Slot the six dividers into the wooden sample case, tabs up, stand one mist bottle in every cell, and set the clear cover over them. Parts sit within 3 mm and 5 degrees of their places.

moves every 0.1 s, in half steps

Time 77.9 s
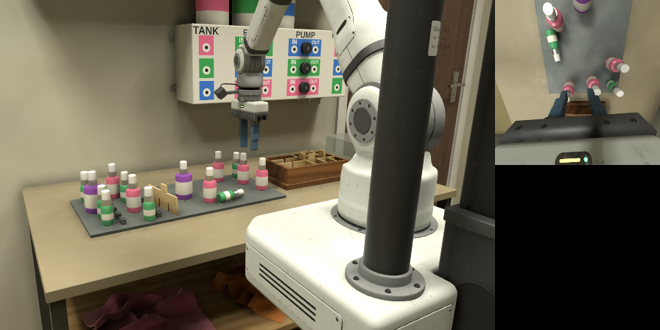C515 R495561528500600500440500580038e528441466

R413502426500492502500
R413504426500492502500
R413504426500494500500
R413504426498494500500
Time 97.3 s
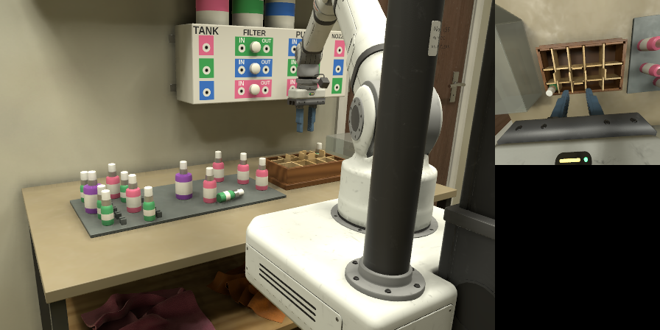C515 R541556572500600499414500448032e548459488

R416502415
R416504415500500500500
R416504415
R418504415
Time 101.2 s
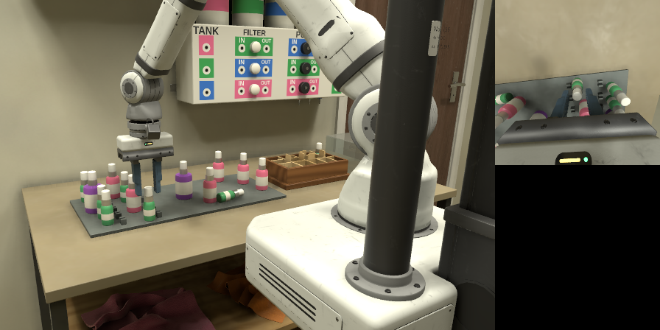C515 R442573469500600500414500449032e496444440

hold
hold
hold
hold
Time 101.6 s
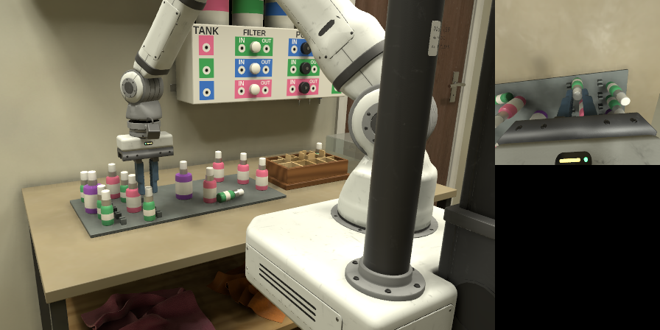C515 R442573469500600500414500449017e496444440

hold
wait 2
R500478500
R500452500
R502426502
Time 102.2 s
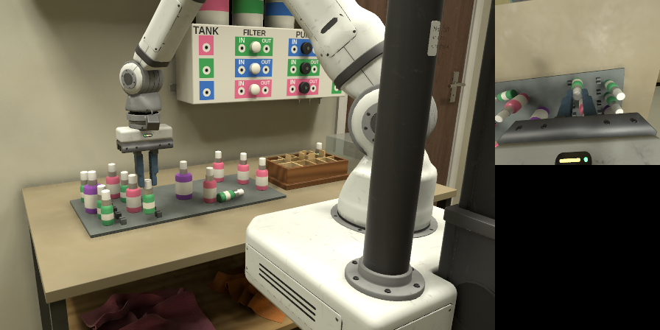C515 R442569469500600500414500449017e498442439

R508414505
R526416522
R547430541
R568454560
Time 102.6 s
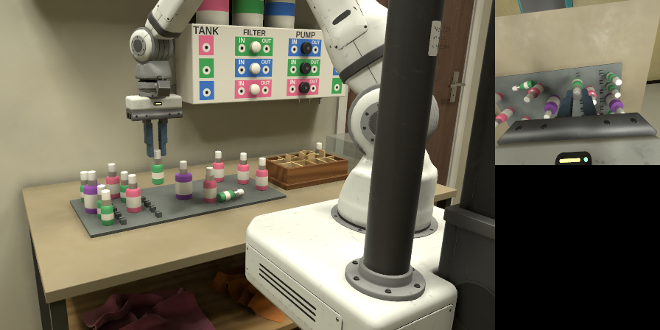C515 R449551475500600500414500449017e509435437

R577472571
R583484577
R583490577
R585496577
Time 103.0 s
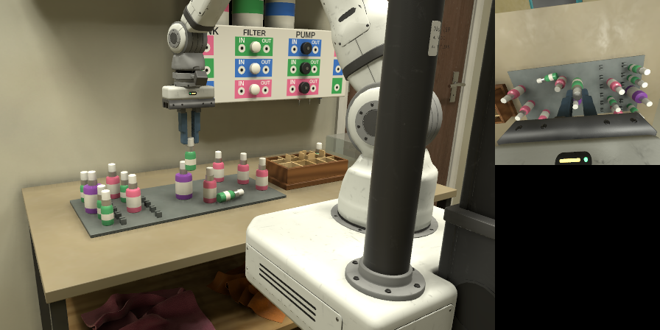C515 R465548490500600500414500449017e518432441

R583496577
R583496579
R583494579
R585494577
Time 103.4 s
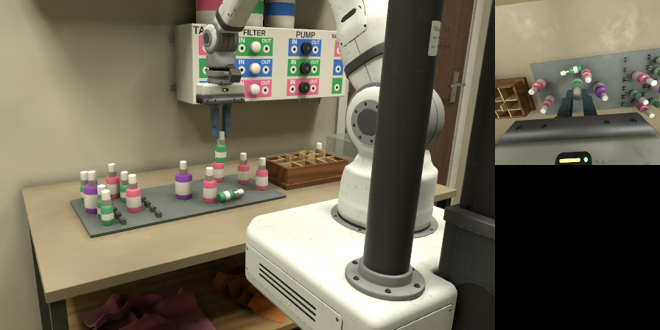C515 R482547507500600500414500449017e525431447

R585494577
R583496577
R583496577
R583496577
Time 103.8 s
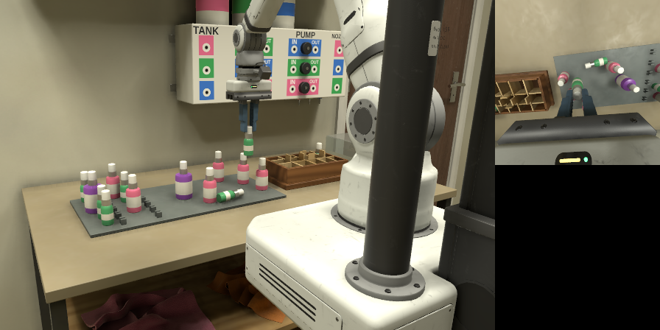C515 R499547522500600500414500449017e532433454

R585494577500500500500
R585494577
R583496577
R583496577500500498500
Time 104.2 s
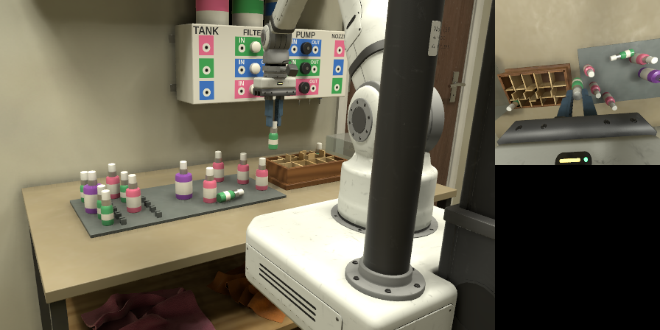C515 R516546538499600500414499449017e538436462

R583496577
R583494579
R583494577
R583494577
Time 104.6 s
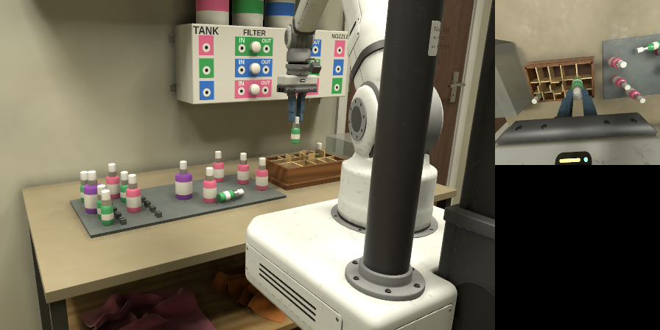C515 R533545554500600499414499448017e545442472

R585496577
R585498579
R583500577500500500500
R577508571
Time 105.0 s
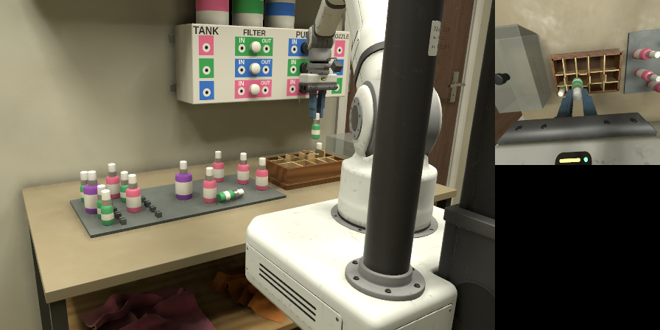C515 R550544570500600499414499448017e552451482

R568518564
R549526545
R528526526
R511516509
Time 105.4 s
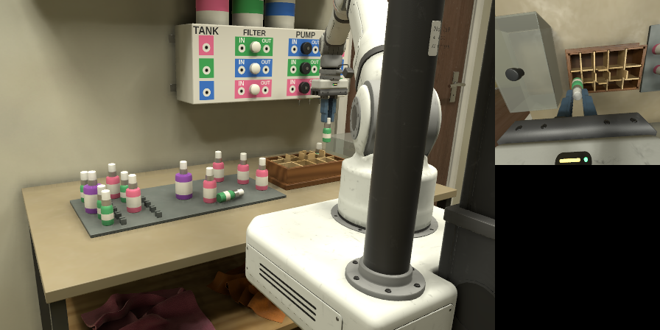C515 R559549578500600499414499448017e557461490

hold
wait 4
R500500500
hold
hold
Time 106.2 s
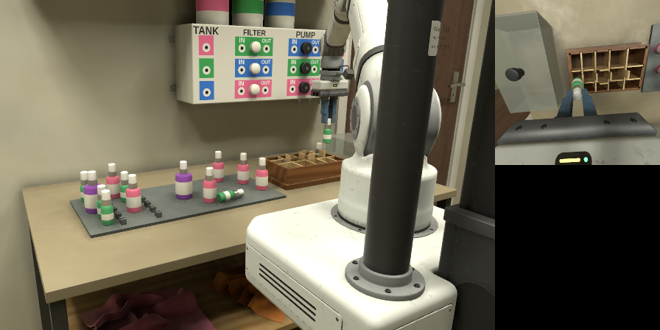C515 R559550578500600499414500448017e557462490

R498518500
R498534500
R498540500
R500532500
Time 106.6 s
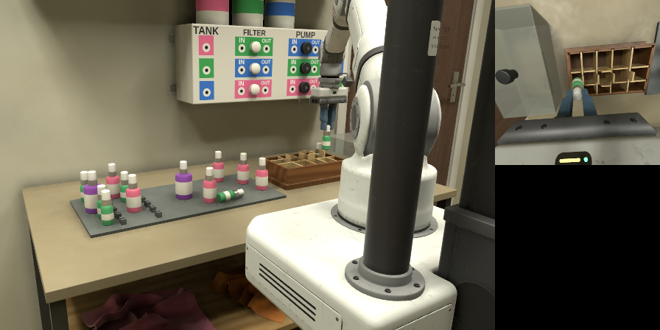C515 R559556579500600499414499448017e557464492

R500528498
R500528500
R500526500
R500526500
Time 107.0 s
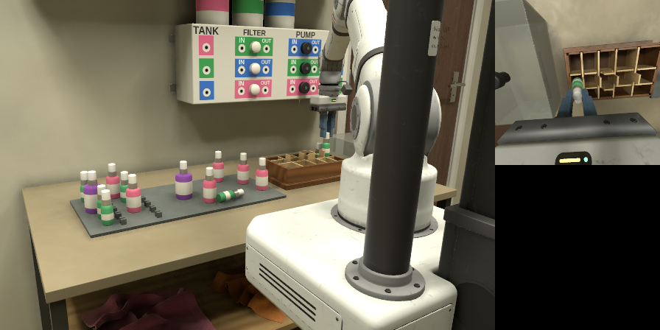C515 R559561579500600499414500448017e557466493

R500528500
R500530500
R500532500
R500530500
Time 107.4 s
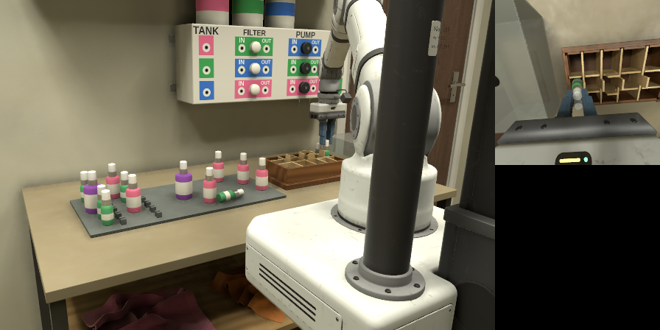C515 R559568579500600499414500448017e557469495

R500526498
R500520498
hold
hold
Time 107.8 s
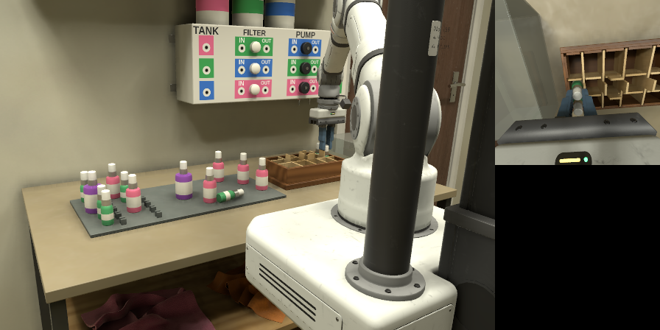C515 R559571578500600499414500448017e557470496

hold
R500500500500500500510
R500500500500500500508
hold
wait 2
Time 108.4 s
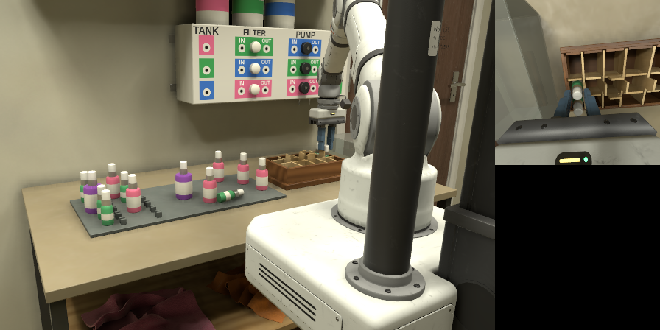C515 R559571578500600499414500448025e557470496

hold
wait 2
R500476500
R498454498500500500507
R481436489
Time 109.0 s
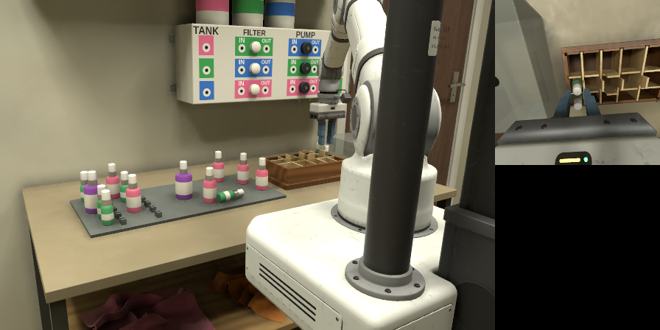C515 R559565578500600499414500448025e557468495

R460436477
R433448462
R412466450
R400484444
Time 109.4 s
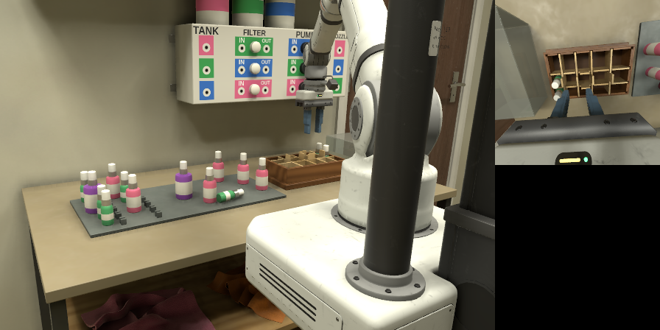C515 R544556570500600500414500448032e551458488

R398496443
R400502442
R400504442
R398502443
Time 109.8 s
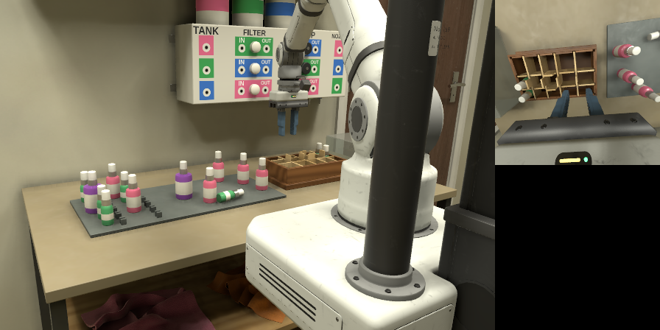C515 R524557558500600499414500448032e541451481

R398504443
R398504443
R400504442
R400502442
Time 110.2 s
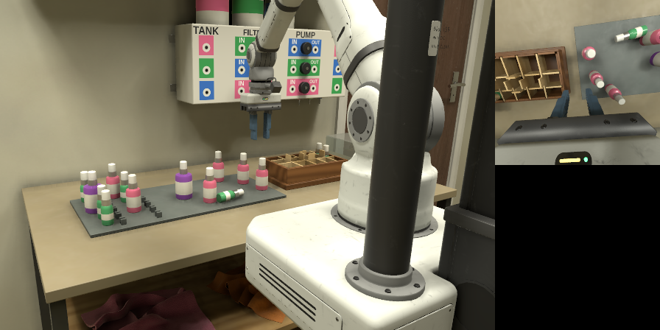C515 R503557546500600499414500448032e532448475

R400502440
R398504443
R398504443
R398504443500500500500
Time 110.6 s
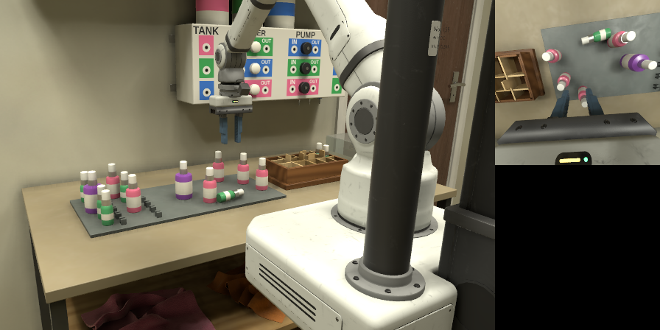C515 R482558534500600499414500449032e522447469

R400502442
R400502442
R400504442
R398504443
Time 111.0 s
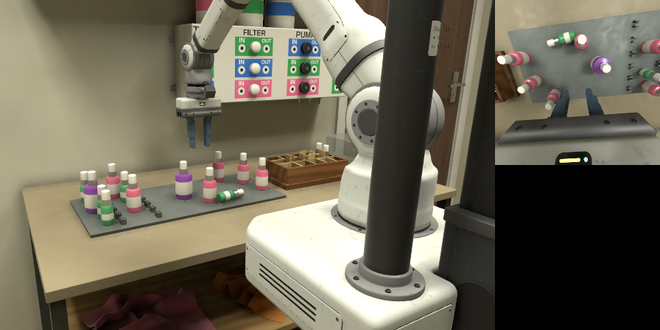C515 R462559522501600499414500449032e512448464

R398504443
R398504443
R398504443
R400506442500500502500
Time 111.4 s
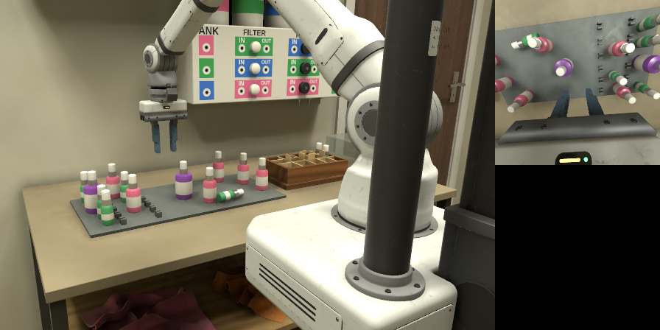C515 R441560510501600499414500449032e501451459

R400508444
R406516448
R417524453
R442530466
